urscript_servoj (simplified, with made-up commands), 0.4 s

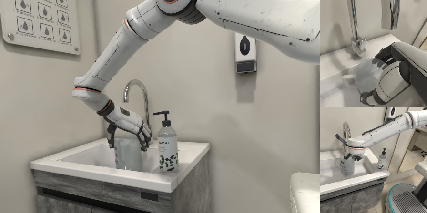R joints 12 52 68 -72 83 135, 730 -327 156, 35 -35 -87, -75 -66 -4, 101, tips 22 7 177, 30 128 178, 6 131 178, -18 125 172, -39 127 155. Torso joints 458. Camera 225 355 350, 45 -89 -6, -89 -45 -6
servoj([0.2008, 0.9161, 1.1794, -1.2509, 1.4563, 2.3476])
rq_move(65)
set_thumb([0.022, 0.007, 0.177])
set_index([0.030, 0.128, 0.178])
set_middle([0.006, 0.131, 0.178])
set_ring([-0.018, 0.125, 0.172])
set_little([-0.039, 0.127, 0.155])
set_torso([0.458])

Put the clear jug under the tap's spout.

servoj([0.1892, 0.8970, 1.2484, -1.2492, 1.4274, 2.4038])
rq_move(93)
set_thumb([0.022, 0.024, 0.177])
set_index([0.030, 0.120, 0.179])
set_middle([0.006, 0.121, 0.178])
